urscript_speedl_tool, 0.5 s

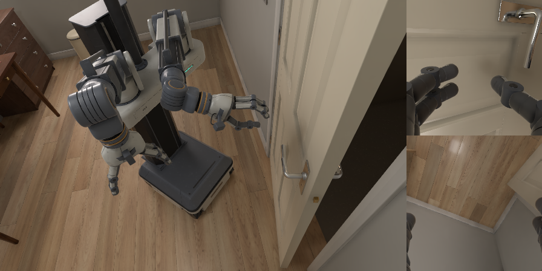R -244 530 322, 0 100 -1, 82 0 57, 126, tips 0 -75 146, 12 74 147, -12 74 147. L 74 537 474, 91 41 -9, -41 91 2, 35, tips 0 27 145, 12 -25 146, -12 -25 146. Camera 1730, -12 77 62, 99 15 0

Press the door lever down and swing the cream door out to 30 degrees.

speedl(in_tool([0.001, 0.002, 0.099, 0.00, 0.00, 0.00]), a=5) # right
rq_move(0) # right
set_thumb([0.000, 0.000, 0.000]) # right
set_index([0.000, 0.000, 0.000]) # right
set_middle([0.000, 0.000, 0.000]) # right
speedl(in_tool([-0.003, 0.089, 0.042, 0.00, 0.00, 0.00]), a=5) # left
rq_move(184) # left
set_thumb([0.000, 0.000, 0.000]) # left
set_index([0.000, 0.000, 0.000]) # left
set_middle([0.000, 0.000, 0.000]) # left
